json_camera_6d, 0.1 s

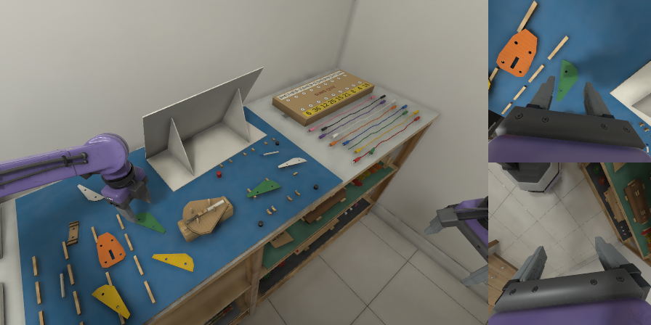R 419 183 484, 0 70 72, -16 -71 69, 94. L -287 124 654, 0 69 72, 35 -68 65, 56. Base. Camera 622, 0 -69 -72
{"right": {"position": [0.419, 0.183, 0.484], "rotation": [-0.987, 0.118, -0.110, -0.161, -0.708, 0.688], "gripper": 0.094}, "left": {"position": [-0.287, 0.124, 0.654], "rotation": [-0.938, -0.247, 0.242, 0.346, -0.676, 0.651], "gripper": 0.056}, "base": [0.000, 0.000, 0.000]}

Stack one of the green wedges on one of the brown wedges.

{"right": {"position": [0.420, 0.183, 0.484], "rotation": [-0.987, 0.118, -0.110, -0.161, -0.708, 0.688], "gripper": 0.094}, "left": {"position": [-0.290, 0.129, 0.660], "rotation": [-0.938, -0.247, 0.242, 0.345, -0.676, 0.651], "gripper": 0.051}, "base": [0.000, 0.000, 0.000]}
